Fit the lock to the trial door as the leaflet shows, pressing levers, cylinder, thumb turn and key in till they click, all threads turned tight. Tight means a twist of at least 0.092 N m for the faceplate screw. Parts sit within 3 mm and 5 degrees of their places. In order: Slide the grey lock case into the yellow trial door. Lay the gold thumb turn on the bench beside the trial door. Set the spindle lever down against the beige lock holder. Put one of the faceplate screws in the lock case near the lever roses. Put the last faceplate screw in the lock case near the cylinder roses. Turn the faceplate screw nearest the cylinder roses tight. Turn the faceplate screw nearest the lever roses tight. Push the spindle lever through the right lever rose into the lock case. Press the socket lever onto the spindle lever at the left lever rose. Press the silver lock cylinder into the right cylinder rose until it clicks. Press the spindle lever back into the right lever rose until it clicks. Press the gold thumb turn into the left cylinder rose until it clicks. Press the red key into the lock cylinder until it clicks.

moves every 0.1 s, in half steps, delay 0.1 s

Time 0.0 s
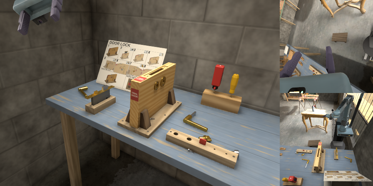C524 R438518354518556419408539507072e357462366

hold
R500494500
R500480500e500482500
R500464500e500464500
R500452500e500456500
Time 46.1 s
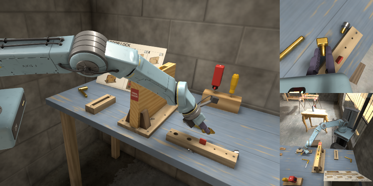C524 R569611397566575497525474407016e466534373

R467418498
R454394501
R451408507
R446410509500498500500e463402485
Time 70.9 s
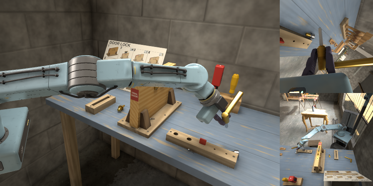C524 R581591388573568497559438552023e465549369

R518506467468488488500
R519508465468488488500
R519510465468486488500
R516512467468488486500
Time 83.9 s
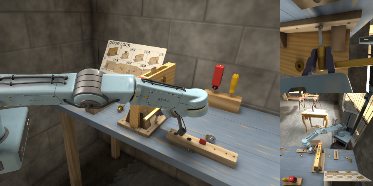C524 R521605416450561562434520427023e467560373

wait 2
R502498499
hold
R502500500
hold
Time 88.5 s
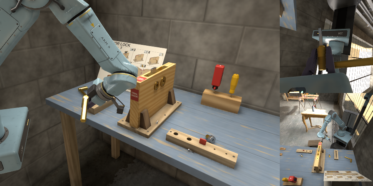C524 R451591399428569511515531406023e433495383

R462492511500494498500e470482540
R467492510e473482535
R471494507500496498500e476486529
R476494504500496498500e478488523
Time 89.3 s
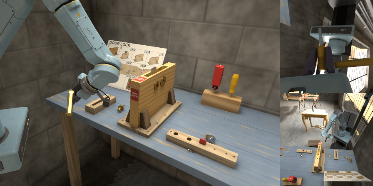C524 R438589402429571507522531408023e422488396

hold
hold
R484502541503486497500
R471504584503470495500
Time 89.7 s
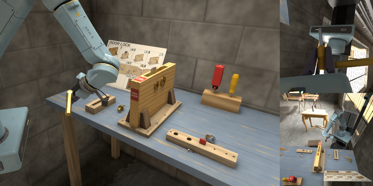C524 R437589403430571506523531408023e421488398

R477506603502462492500
R498508600504464493500
R519510597506466493500
R536512597506466493500
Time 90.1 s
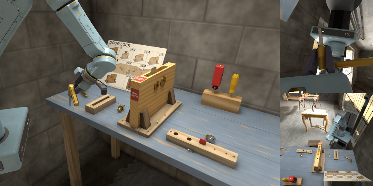C524 R434590425434574490549532419023e419491411

R551514595505466495500
R561514589505468495500
R570514583503472495500
R575514578503474495500
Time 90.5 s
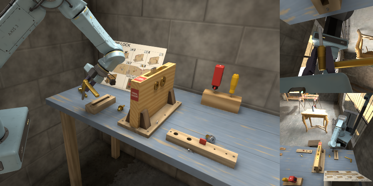C524 R444593443440577479566533433023e423498420

R580516575505476497500
R576516566505480497500
R548510539503488497500
R516502512500494498500
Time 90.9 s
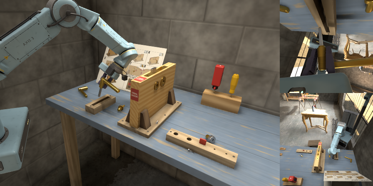C524 R460596459447579471578533447023e431514431

hold
hold
R509504498498502500500
R515510498498502501500
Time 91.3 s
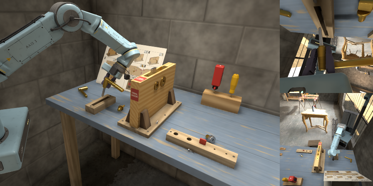C524 R462597461448580470580532449023e432516432

R519512498497502503500
R515512499
R506514501
R498518501
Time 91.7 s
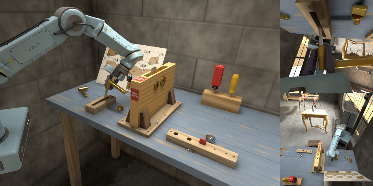C524 R466600461446579469578533447023e435521433

R495520503
R495522505
R490530506
R487538509
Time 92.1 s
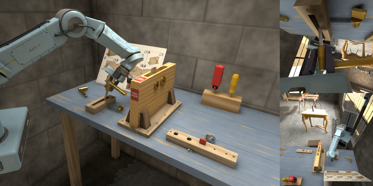C524 R466601460446578469578533448023e436522433

R485542509499502498500
R493528502
R500508498e505502497
hold
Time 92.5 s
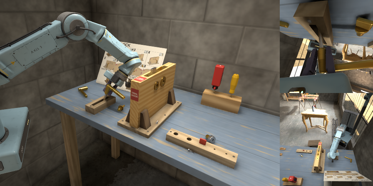C524 R463607462446578469578533447023e436524435

hold
hold
R503502497499500498512
hold
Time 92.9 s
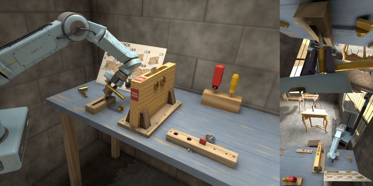C524 R463608462446578469578534447023e436524434

hold
R500498502
R502500500
R504500499
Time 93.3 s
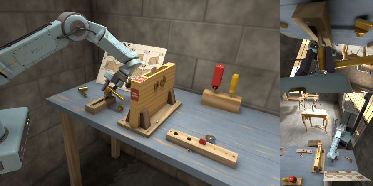C524 R463608462446578469578533447035e436524434

R516484504
R533456516
R535452519
R518474509
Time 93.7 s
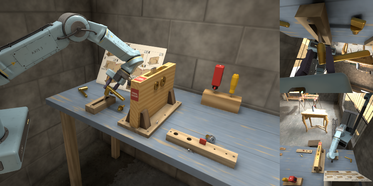C524 R468602464447579469578532447035e438526434

hold
hold
R500466500496514499500
R500430500491528496500
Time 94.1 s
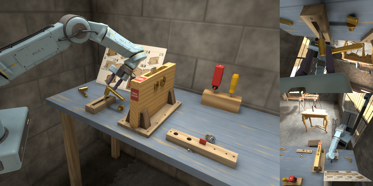C524 R470600464446579469578532447035e438526434

R503416497489534493500
R505420495491534496500
R508424492491534496500
R511430490489534495500
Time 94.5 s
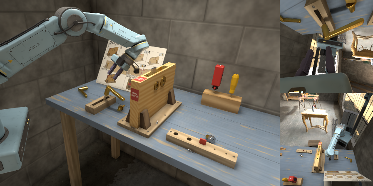C524 R470584464443579477565526428035e436519430

R511436488489534495500
R516438483491534494500
R517442482491534494500
R519444480491534496500
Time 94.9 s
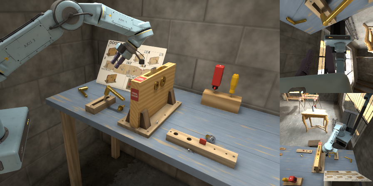C524 R473568461442580487542516411035e435512424

R522452479489534495500
R525454475489534495500
R525458473491534496500
R526464471491534496500
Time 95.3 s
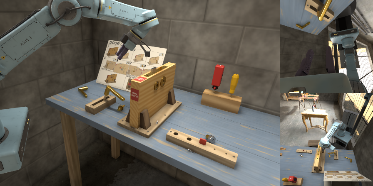C524 R478557456443582496518508402035e436509418

R528468472489534495500
R530470470489534493500
R532474469491534494500
R533478467491534494500
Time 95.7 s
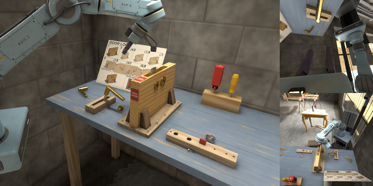C524 R484551450445584503495501400035e437508414

R536484463489534495500
R536488463489534495500
R536492462491534496500
R536494462491534494500
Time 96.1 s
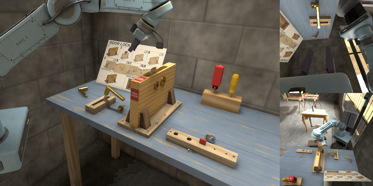C524 R492546442452587512466494406035e440508407

R539500460489532493500
R539504460489534493500
R541508459491534496500
R541512459491534496500
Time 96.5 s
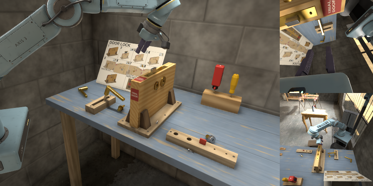C524 R500546434458590516446490417035e442509405

R543518457491534494500
R542520457489534493500
R542524457489534495500
R542530457491534496500
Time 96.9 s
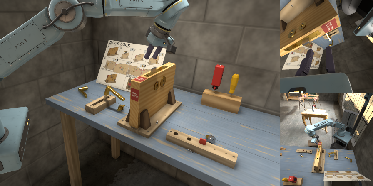C524 R510550423468593519424486437035e447513400

R542536455491534494500
R542538457489534493500
R542544457489534493500
R542546457491534494500
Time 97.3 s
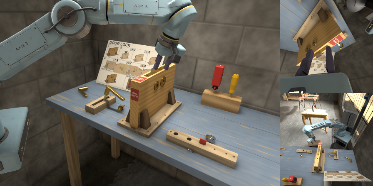C524 R518557415475595520411486457035e449516398

R542550455489534493500e518524484
R542556457489534495500
R540562456491534496500
R539564458491534494500
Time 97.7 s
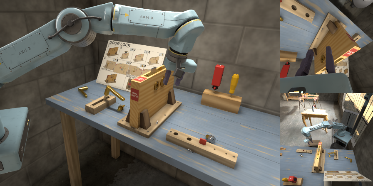C524 R528570404485597517402487485035e454523394

R539568460489534493500
R539572460489534493500
R539580460489534493500
R536584462489534493500
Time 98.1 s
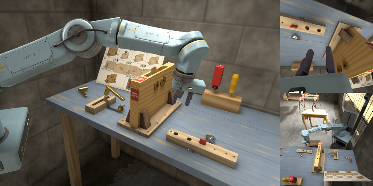C524 R536585395493599513401492512035e458532394

R534588463489534495500
R534590463491534496500
R534596463491534494500
R528590468491532494500
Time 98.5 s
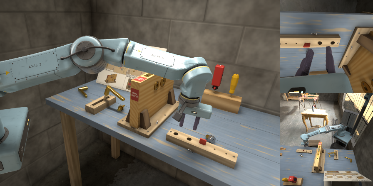C524 R542602388499600507406496534035e462542392

R517558481493520496500
hold
hold
hold
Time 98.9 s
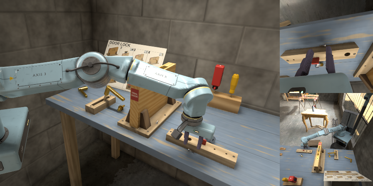C524 R546615383502600502412501548035e465551391

R506516510504508499500
R513532515509514498500
R512542511507510498500
R505538505
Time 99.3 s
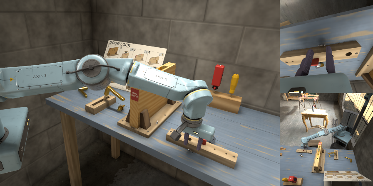C524 R548618385503600505415500552035e465555390

R501528506
R503518505
R503510503
R501508502
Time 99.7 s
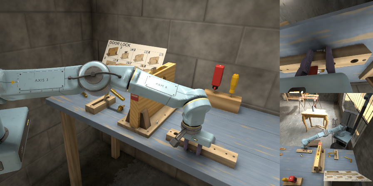C524 R548624386504600506415500553035e466559390

R502506500
R504502501
R504502499502500500486
R504502501
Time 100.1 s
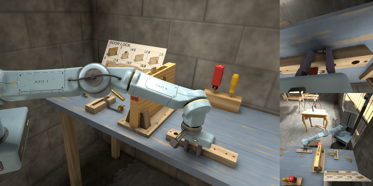C524 R548625386504600506415500553035e466560389

hold
hold
R501502502500500500495
hold
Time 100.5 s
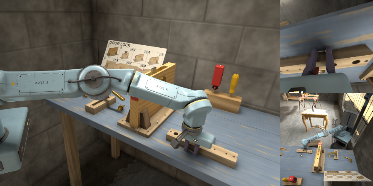C524 R549625386504600506415500553024e466561388

hold
R497500497500498500500
R490498491500494500500
R481498487500482500500
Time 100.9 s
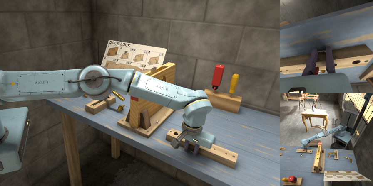C524 R548625385504600506415500552023e466559390

R475498486500472500500
R475498486500466500500
R475498486500466500500
R480502491500472500500e491470504
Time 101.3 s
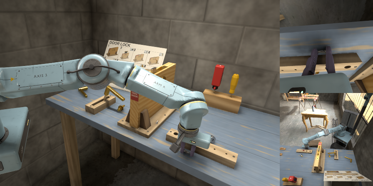C524 R543625382502600507406500533023e464551393

R485504494500480500500
R493504494
R496502499500498500500
hold
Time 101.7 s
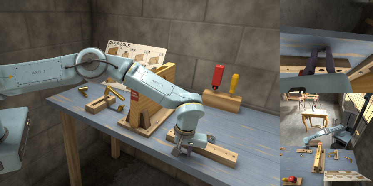C524 R541625381502600507402500522023e464548393

R500502500
R500502500500500500510
R500502500500500500509
hold
